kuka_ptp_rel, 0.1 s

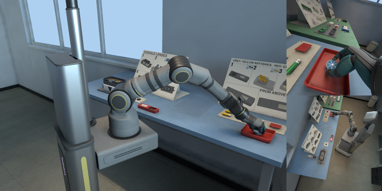R joints 43 55 28 82 80 -32 -36, 621 -275 24, 52 7 -85, 13 -99 0, 19, tips 12 18 104, 13 61 105, 5 38 53. Torso joints 507. Base. Camera -319 -813 586, 47 80 -37, 86 -52 -2

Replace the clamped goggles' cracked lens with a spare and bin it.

GRIP(19.6)
SET_thumb({thumb_x 0.1, thumb_y -2.8, thumb_z 0.5})
SET_index({index_x -0.1, index_y 2.6, index_z 0.5})
